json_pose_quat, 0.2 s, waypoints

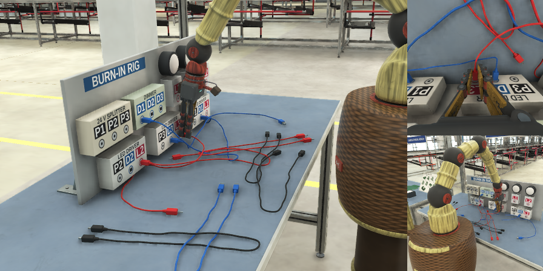R 636 -269 51, 18 -8 -98, 38 92 0, 14. Camera 572 1162 558, 1 -94 -35, -100 1 -4
{"arm": {"position": [0.636, -0.269, 0.051], "rotation": [0.098, 0.195, 0.976, -0.019], "gripper": 0.014}}

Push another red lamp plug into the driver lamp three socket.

{"arm": {"position": [0.651, -0.273, 0.053], "rotation": [0.117, 0.190, 0.974, -0.020], "gripper": 0.000}}
